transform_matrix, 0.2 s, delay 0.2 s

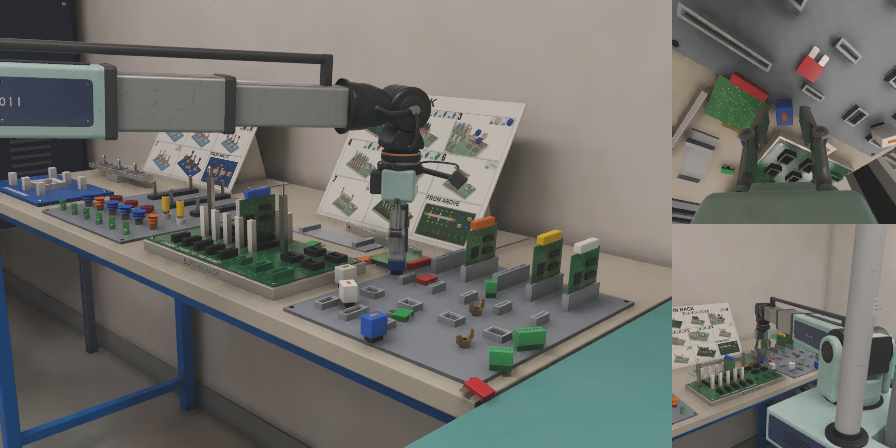R 746 -284 44, -1 0 -100, -82 -58 1, 40. Base. Camera -149 -1077 390, 67 70 -25, 73 -69 0
matrix: 0.575 -0.818 -0.008 0.746 -0.818 -0.575 0.000 -0.284 -0.004 0.006 -1.000 0.044; gripper: 0.040
base: 0.000 0.000 0.000

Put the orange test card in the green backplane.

matrix: 0.571 -0.821 -0.009 0.746 -0.821 -0.571 0.002 -0.283 -0.006 0.006 -1.000 0.034
